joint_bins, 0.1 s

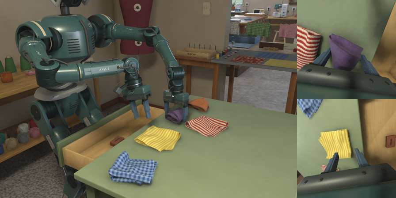R joints 76 30 -82 90 66 -82 -29, 543 -114 892, 25 2 -97, -97 1 -25, 50. L joints 89 9 -122 52 -70 64 -57, 584 99 814, 1 0 -100, -99 11 -1, 88. Torso joints 387. Base. Camera 1148 -985 1362, -51 78 -35, 84 55 -2

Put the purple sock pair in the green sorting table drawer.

128 128 128 128 128 128 128 116 128 128 128 128 128 128 128 196 128 128 128 128
